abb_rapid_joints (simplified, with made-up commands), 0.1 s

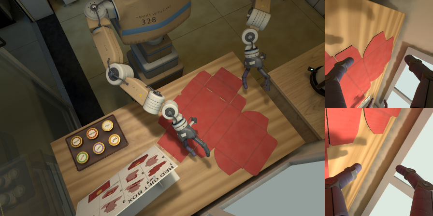R joints 76 11 -54 45 -25 -33 45, 765 -167 899, 86 15 -49, 39 42 82, 65, tips 0 -41 146, 0 41 147. L joints 91 39 -81 94 -54 -35 -40, 629 229 909, 78 -13 -61, 63 24 74, 98, tips 0 58 146, 0 -57 147. Torso joints 378. Base. Camera 801 -361 1808, -31 16 -94, 48 88 -1
T_ROB_R: MoveAbsJ [76.1,10.8,-54.2,44.6,-24.9,-32.6,44.5], v10, fine, tool0;
T_ROB_R: g_MoveTo 65.4;
T_ROB_R: Set_thumb [0.0,-41.4,146.0];
T_ROB_R: Set_index [0.0,40.6,146.5];
T_ROB_L: MoveAbsJ [90.9,39.2,-80.8,93.8,-54.3,-35.4,-40.0], v10, fine, tool0;
T_ROB_L: g_MoveTo 98.2;
T_ROB_L: Set_thumb [0.0,57.8,146.3];
T_ROB_L: Set_index [0.0,-57.0,146.6];
Set_torso [377.7];
Set_base [0.0,0.0,0.0];

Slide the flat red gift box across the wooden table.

T_ROB_R: MoveAbsJ [75.3,10.7,-49.9,46.9,-25.0,-35.4,41.2], v200, fine, tool0;
T_ROB_R: Set_index [0.0,40.6,146.4];
T_ROB_L: MoveAbsJ [90.6,39.1,-77.7,94.4,-56.8,-36.2,-39.9], v200, fine, tool0;
T_ROB_L: g_MoveTo 98.4;
T_ROB_L: Set_thumb [0.0,57.9,146.2];
T_ROB_L: Set_index [0.0,-57.3,146.6];
Set_torso [352.6];
Set_base [0.1,0.1,0.0];
